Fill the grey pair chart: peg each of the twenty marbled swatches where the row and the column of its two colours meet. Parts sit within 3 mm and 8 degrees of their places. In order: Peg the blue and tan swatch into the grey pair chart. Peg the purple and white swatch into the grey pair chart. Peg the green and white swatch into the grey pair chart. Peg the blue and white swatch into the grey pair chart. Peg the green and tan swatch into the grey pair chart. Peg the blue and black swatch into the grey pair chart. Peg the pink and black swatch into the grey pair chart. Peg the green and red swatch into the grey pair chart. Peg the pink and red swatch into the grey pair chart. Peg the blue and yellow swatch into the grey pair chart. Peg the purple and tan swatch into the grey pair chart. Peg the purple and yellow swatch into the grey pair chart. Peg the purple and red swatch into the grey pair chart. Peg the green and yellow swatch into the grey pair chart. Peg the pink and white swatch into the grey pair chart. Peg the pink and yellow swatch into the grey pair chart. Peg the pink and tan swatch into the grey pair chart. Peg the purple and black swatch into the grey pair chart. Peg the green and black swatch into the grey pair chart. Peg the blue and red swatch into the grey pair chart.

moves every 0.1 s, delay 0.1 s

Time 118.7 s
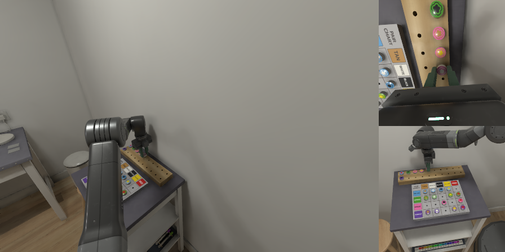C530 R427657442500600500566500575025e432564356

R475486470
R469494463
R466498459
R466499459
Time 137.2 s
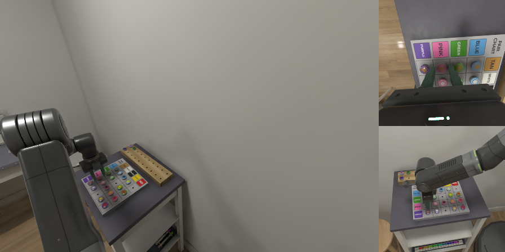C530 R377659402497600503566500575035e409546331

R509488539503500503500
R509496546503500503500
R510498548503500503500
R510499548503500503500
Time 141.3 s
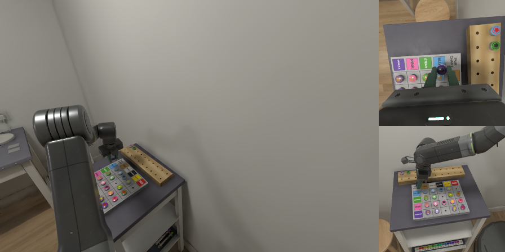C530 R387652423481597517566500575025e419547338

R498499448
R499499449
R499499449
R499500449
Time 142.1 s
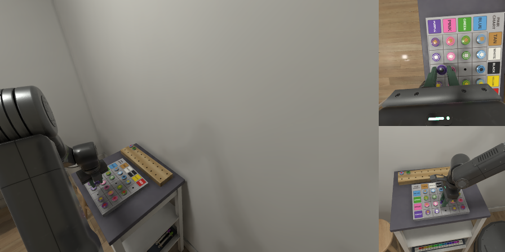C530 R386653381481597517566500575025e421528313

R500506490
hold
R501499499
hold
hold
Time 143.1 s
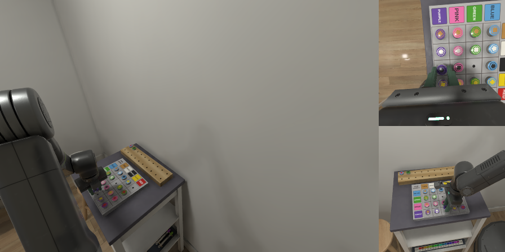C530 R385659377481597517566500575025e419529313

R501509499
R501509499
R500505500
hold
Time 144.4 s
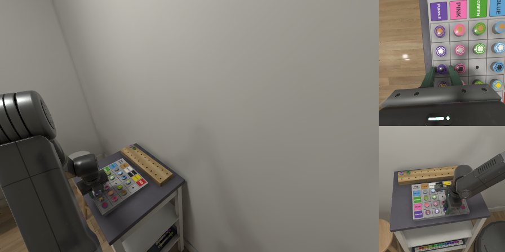C530 R386661377480597517566501575035e418530314

R505477521500500499500
R508484535
R510493545
R512499551
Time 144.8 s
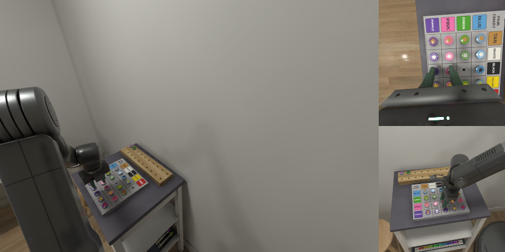C530 R388653389481597517566500575035e421531319

R512500551
R512499550500500499500
R511499550
R511499551
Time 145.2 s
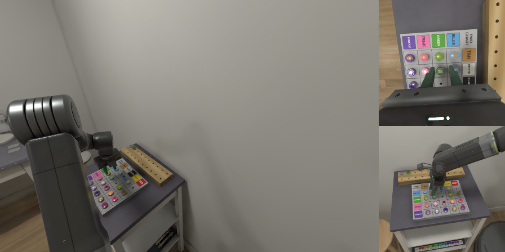C530 R393653411482597516566500575035e422540332

R511500551500501500500
R511499550
R511499550500500500500
R511499550
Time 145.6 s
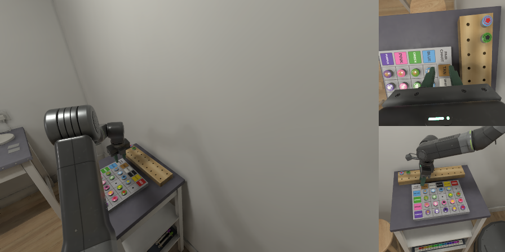C530 R398653433482597515566501575035e424553346

R511500550500500499500
R510499549
R510499546
R508501535
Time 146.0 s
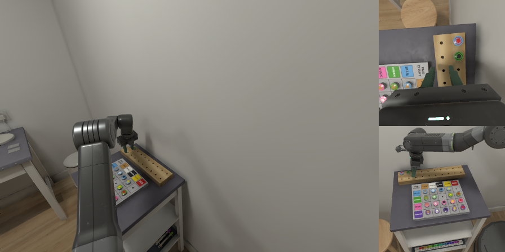C530 R402654452483597514566501575035e425567356

R505502523
R502500511
hold
hold
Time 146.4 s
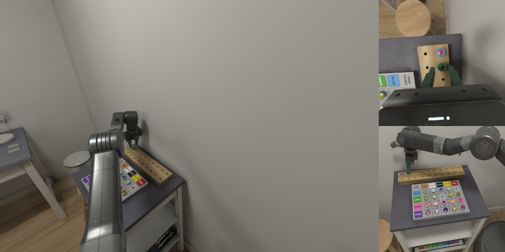C530 R405655463483597515566501575035e425581363

hold
hold
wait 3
R499498498
hold
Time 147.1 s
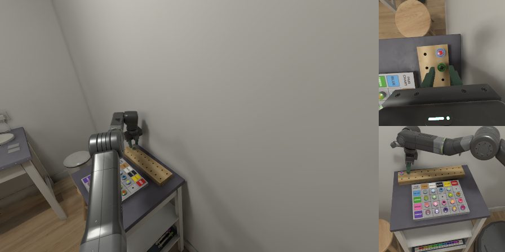C530 R404654463483597515566500575035e425581363

hold
hold
R500507499
R500515499
R501516499
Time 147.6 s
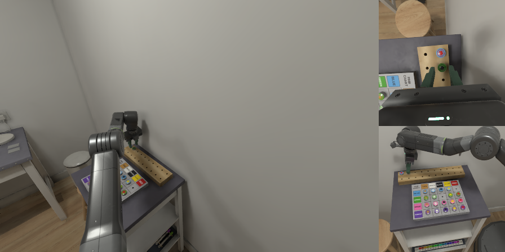C530 R404655463483597515566500575035e425581364

R501511499
R500505498
R500501498
hold
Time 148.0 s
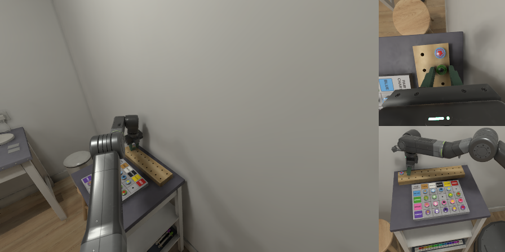C530 R404661463483597515566500575035e425583364

R500499499500500500465
hold
hold
hold
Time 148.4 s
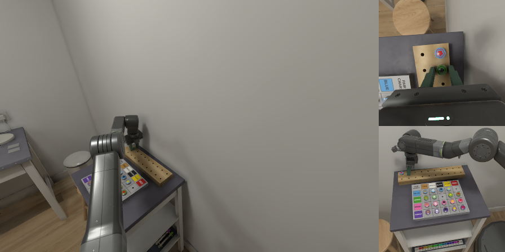C530 R404661463483597515566500575035e425584364

hold
hold
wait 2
R500489499
R500480496
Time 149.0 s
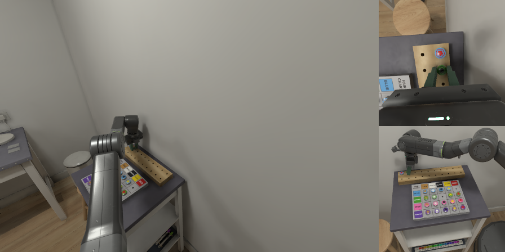C530 R404661463483597515566500575025e425583364

R500476485
R499479472
R498486458
R498494447
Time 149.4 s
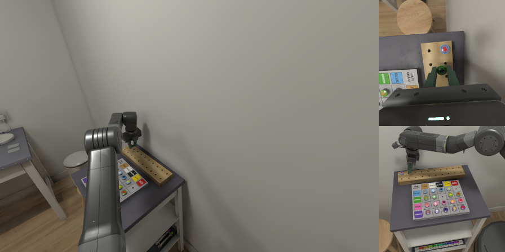C530 R404653458483597515566500575025e426572359

R499498443
R498499442
R498500442
R498499443
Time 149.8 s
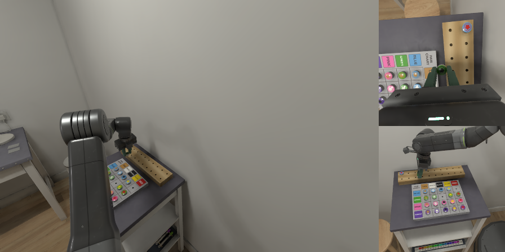C530 R403652432483597516566500575025e426547341

R498499443
R498500443
R498501444
R499502449
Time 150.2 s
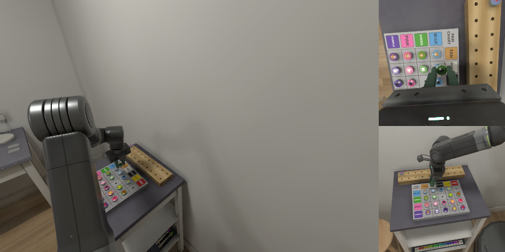C530 R402652411483597516566500575025e426537330

R499505462
R499509476
R500507489
hold
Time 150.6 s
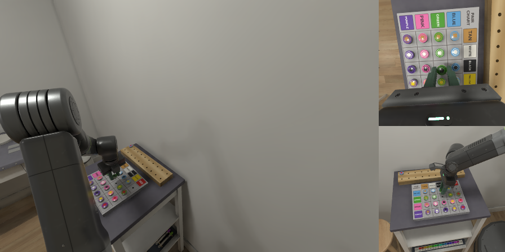C530 R401654395483597515566500575025e426531322

hold
hold
R500499499
R500503499
R500511499
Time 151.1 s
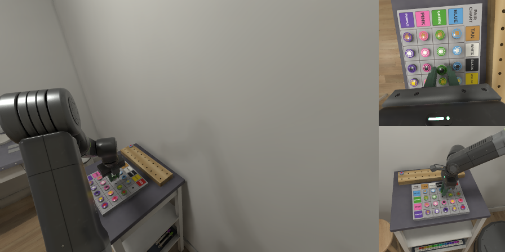C530 R401655394483597515566500575025e426531322

R500515499
R500513499
R500510499
R501509498
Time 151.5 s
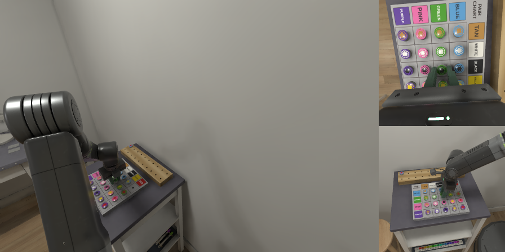C530 R401661394483597515566500575025e425534325

R501507498
R500503499
hold
hold
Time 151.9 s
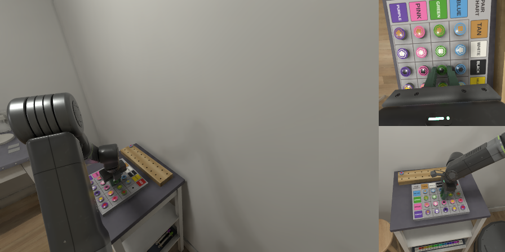C530 R401663394483597515566500575025e424535327

R500499499500500500510
hold
hold
hold
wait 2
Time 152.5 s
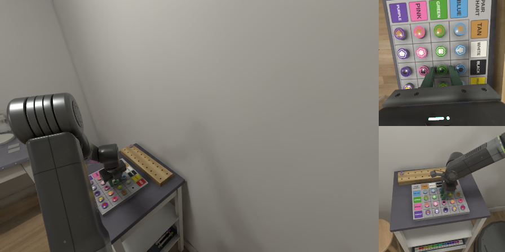C530 R401663394483597515566500575035e424535326

R501495499
R501487499
R500480505
R499476515501500501500
R497479529502500502500
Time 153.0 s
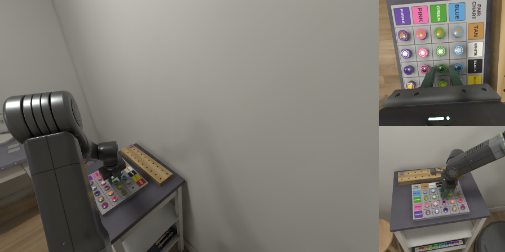C530 R401658396483597515566500575035e426533324

R497488542502500503500
R497496549502500503500
R497499552503500502500
R496499552503500502500
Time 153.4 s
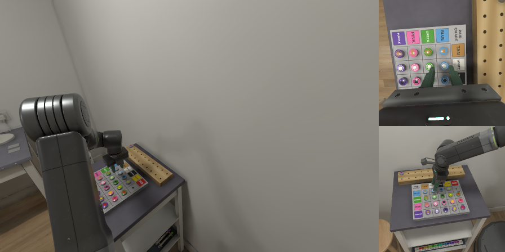C530 R400653411479596517566501575035e426537331

R496499551503500503500
R496499551503500503500
R496498551503500502500
R496498552502500502500
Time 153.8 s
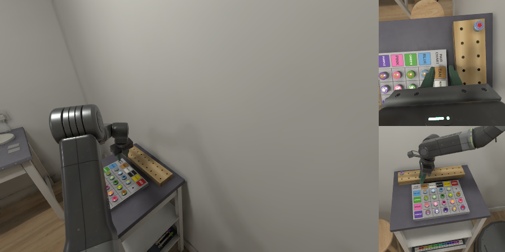C530 R398653434476595521566500575035e426549343

R496499551502500503500
R497499551503500503500
R497499549503500503500
R496500542503501503500
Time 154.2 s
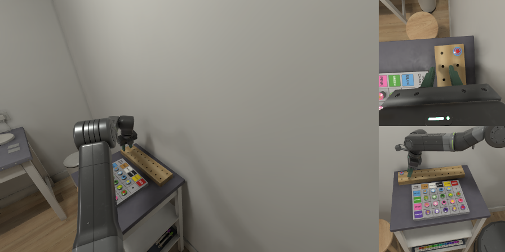C530 R397653456473593523566501575035e425566356

R497502530503501503500
R498500517503500502500
R500499506
hold
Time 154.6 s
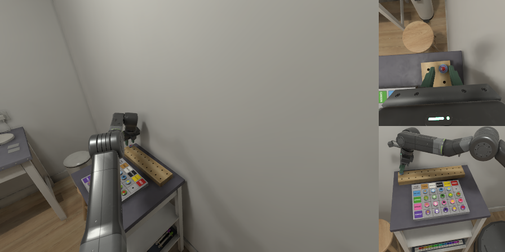C530 R396654470470592526566501575035e425583364

R500499499
hold
hold
R500506499
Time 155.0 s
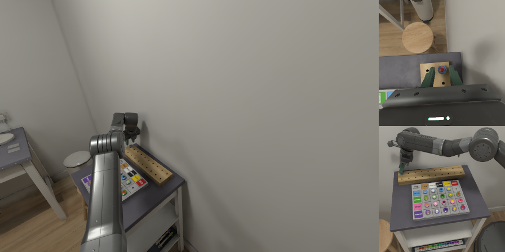C530 R396654471470591527566500575035e425583364

R500514499
R500516499
R500510498
R500504498
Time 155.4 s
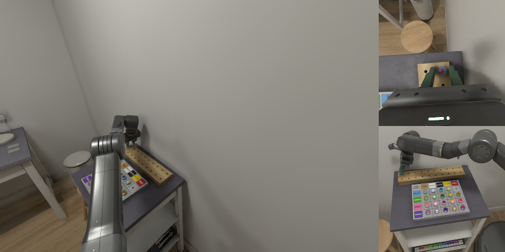C530 R396659471470591527566500575035e425585365

hold
R500499499
R500499499500500500465
hold
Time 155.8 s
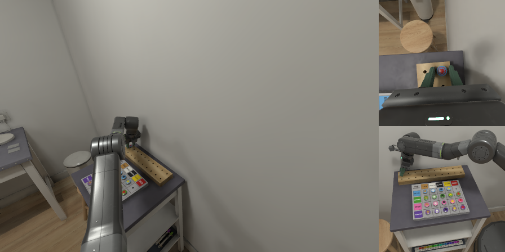C530 R396661471469591527566500575035e425586365

hold
hold
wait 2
R500489498
R501480497
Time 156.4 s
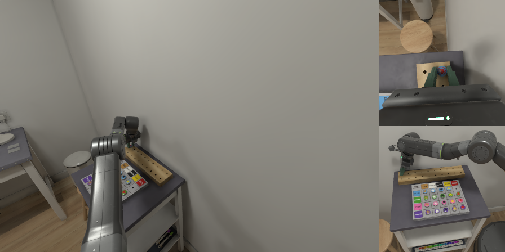C530 R396661471469591527566500575025e425586365

R505476487
R509480475
R513486462
R516494453
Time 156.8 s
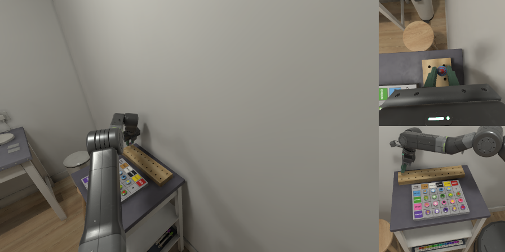C530 R398652464469591527566500575025e427568358

R518498449
R518499448
R518499448
R518499448
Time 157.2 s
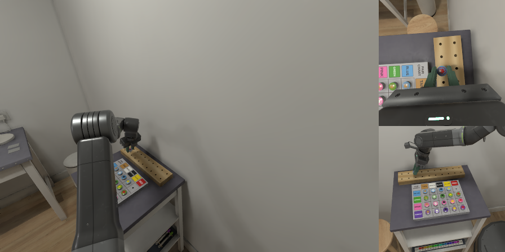C530 R405651446469591527566500575025e431553348

R518499449
R518500449
R518500449
R518499449
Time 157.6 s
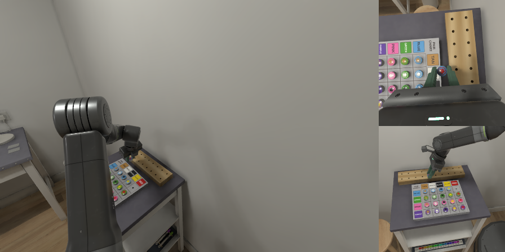C530 R412651424469591527566500575025e435539336

R517499449
R517499449
R517500451
R516502454
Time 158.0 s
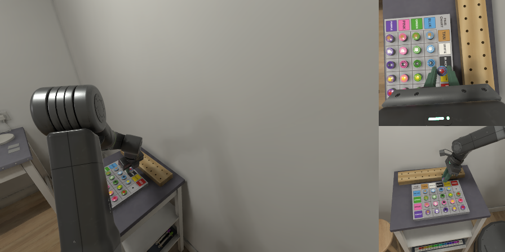C530 R420651402469591527566500575025e439529323

R512506466
R507509479
R503507490
hold
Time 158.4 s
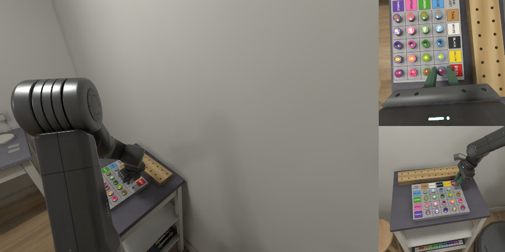C530 R425654388469591527566500575025e442525317

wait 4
R500500499
hold
hold
hold
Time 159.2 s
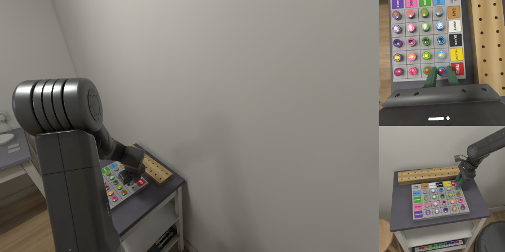C530 R425655387470591527566500575025e442525317

R500508499
R500515499
R500515500
R500511499
R500509499
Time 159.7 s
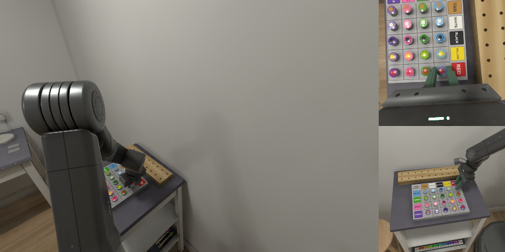C530 R425660387470591527566500575025e441527321

R500508499
R500505499
hold
hold
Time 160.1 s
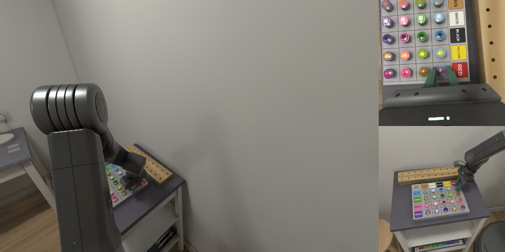C530 R425663387469591527566500575025e441529324

R500500499500500500510
hold
hold
hold
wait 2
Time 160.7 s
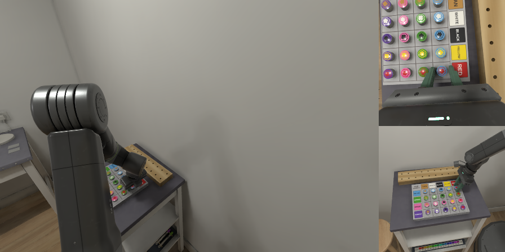C530 R425663387469591527566500575035e441529324

R500495499
R500486498
R499473496499500498540
R498460493495500494540
R497452488492500490540
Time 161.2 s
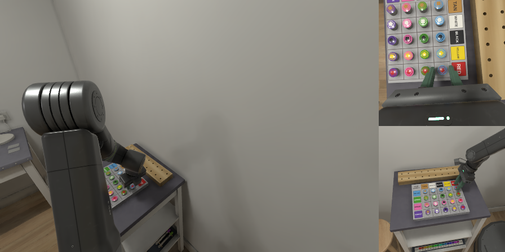C530 R425657387470592526566500575035e441526319

R495450484491500489540
R493451481491500489540
R492453479490500489540
R492462479490500489535
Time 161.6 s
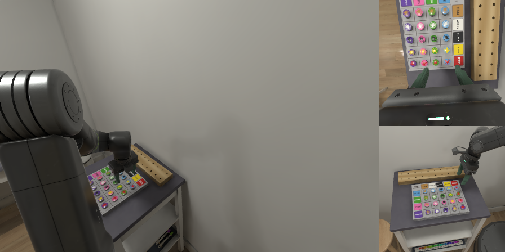C530 R423637381485598514566500575075e441519303

R494473483491500490500
R497484489493500492500
R499493495496500496500
hold
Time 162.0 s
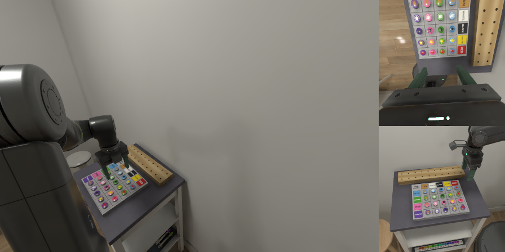C530 R421624374499600502566499575075e440517297

hold
hold
hold
hold
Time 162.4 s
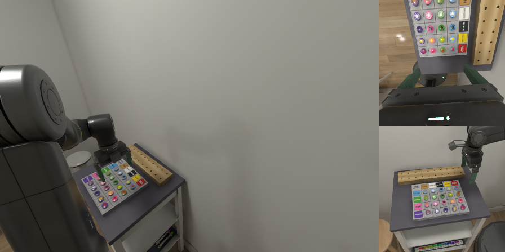C530 R421624374500600500566500575110e440517297

hold
hold
hold
hold
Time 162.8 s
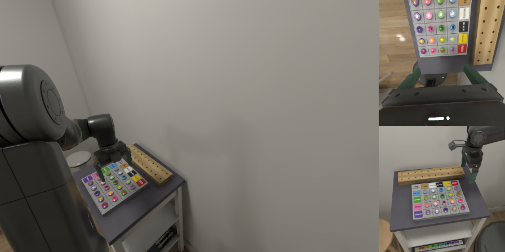C530 R421624374500600500566500575110e440517297

hold
hold
hold
hold
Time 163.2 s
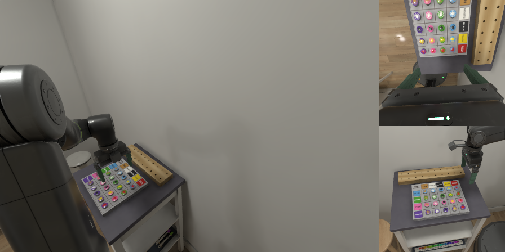C530 R421624374500600500566500575110e440517297

done
